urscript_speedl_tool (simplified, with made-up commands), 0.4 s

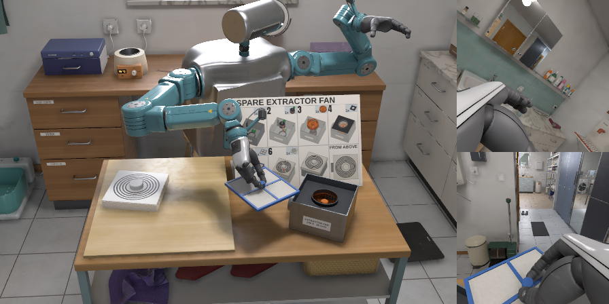R 97 786 1140, 58 78 -22, -35 0 -94, 4, tips 15 34 124, 15 62 125, 7 45 63. L 542 509 1614, 5 11 -99, -100 5 -4, 96, tips 15 12 123, 21 -106 124, 4 -106 125. Base. Camera 1818, 0 52 86, 100 -1 0

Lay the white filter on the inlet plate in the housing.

right: speedl(in_tool([0.202, -0.120, 0.135, 0.50, 0.00, -0.60]), a=5)
right: rq_move(255)
right: set_thumb([0.000, 0.000, 0.000])
right: set_index([0.000, 0.000, 0.000])
right: set_middle([0.000, 0.000, 0.000])
left: speedl(in_tool([0.000, 0.000, 0.000, 0.00, 0.00, 0.00]), a=5)
left: rq_move(0)
left: set_thumb([0.000, 0.000, 0.000])
left: set_index([0.000, 0.000, 0.000])
left: set_middle([0.000, 0.000, 0.000])
set_base([0.000, 0.000, 0.000])
